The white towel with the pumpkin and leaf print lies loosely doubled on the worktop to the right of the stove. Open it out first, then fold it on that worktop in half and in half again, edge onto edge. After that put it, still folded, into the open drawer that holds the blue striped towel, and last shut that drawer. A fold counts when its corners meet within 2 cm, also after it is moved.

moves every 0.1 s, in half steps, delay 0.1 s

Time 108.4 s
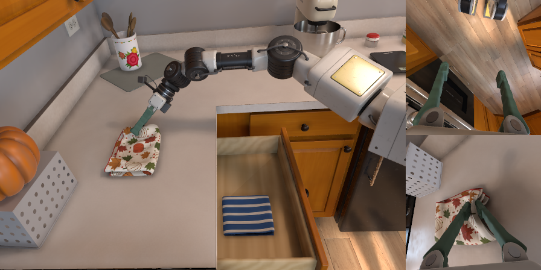C537 R427648459432567469500542591008e557591470 L611666301500600500568500427124e658567249

R567456472499498498500e564438528
R566466477
R555476480
R536488487
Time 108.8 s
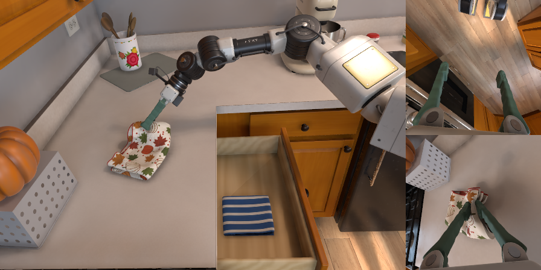C537 R440641454432567469500542591008e570581476 L611666301500600500568500427124e658567249

hold
R501500497
hold
R500500500
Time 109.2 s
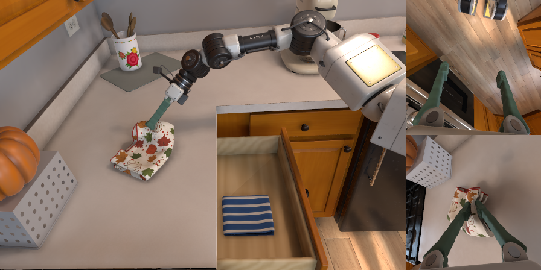C537 R442640453433567469500542591008e571580476 L611666301500600500568500427124e658567249

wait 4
R500496500 L500496500
R502488499e501488502 L500488500e499496498
R503478501e501478502 L500480500e499490498
R501470502e501472502 L501474502e500482500
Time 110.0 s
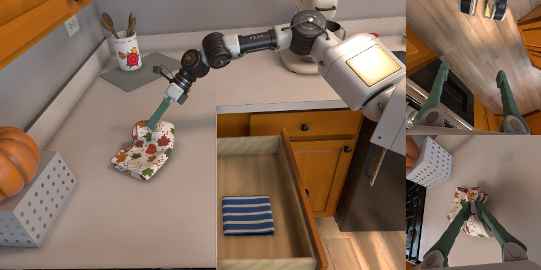C537 R442638453433567469500542591008e572577477 L611664301500600500568500427124e658566248

R500466500e499466503 L503468501498500501500e501474502
R500458500498500501500e501458504 L500458500e503464503
R501454502e501454502 L500452500e506460504
R500448500e500454500 L500448500e508458504
